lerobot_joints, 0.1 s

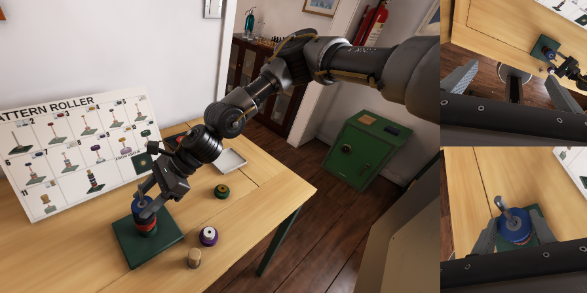R joints 79 34 -120 104 -8 -9 -104, 520 -65 132, 26 70 -67, 94 -34 0, 51. L joints 136 8 -128 76 -74 51 150, 571 158 513, 0 0 -100, 0 -100 0, 110. Torso joints 844. Camera 205 89 582, 45 -64 -62, -76 -64 11
{"right_j1.pos": 79.3, "right_j2.pos": 34.2, "right_j3.pos": -120.3, "right_j4.pos": 104.1, "right_j5.pos": -7.5, "right_j6.pos": -9.4, "right_j7.pos": -104.5, "right_grip.pos": 47, "left_j1.pos": 135.9, "left_j2.pos": 7.7, "left_j3.pos": -128.1, "left_j4.pos": 76.2, "left_j5.pos": -74.0, "left_j6.pos": 50.9, "left_j7.pos": 150.0, "left_grip.pos": 100, "t1.pos": 843.7}

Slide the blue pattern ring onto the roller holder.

{"right_j1.pos": 79.3, "right_j2.pos": 34.2, "right_j3.pos": -120.3, "right_j4.pos": 104.1, "right_j5.pos": -7.5, "right_j6.pos": -9.3, "right_j7.pos": -104.5, "right_grip.pos": 56, "left_j1.pos": 135.9, "left_j2.pos": 7.7, "left_j3.pos": -128.1, "left_j4.pos": 76.3, "left_j5.pos": -74.0, "left_j6.pos": 50.9, "left_j7.pos": 150.1, "left_grip.pos": 100, "t1.pos": 843.7}
